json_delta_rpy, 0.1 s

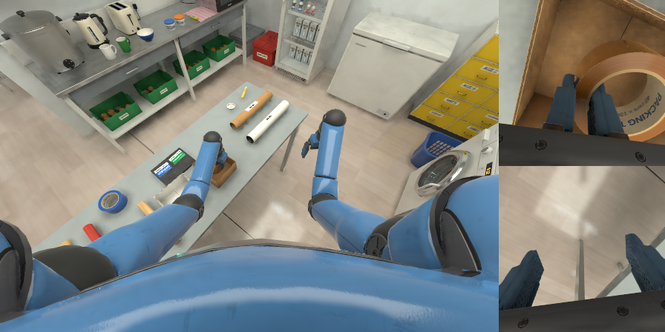R 530 -350 196, 0 0 -100, 0 100 0, 94. L 576 111 68, 0 0 -100, 51 86 0, 19. Base. Camera 97 -6 893, 49 -4 -87, -8 -100 0

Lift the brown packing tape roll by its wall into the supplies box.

{"left": {"position": {"x": -0.8, "y": 0.2, "z": -7.8}, "grip": 0.00}}
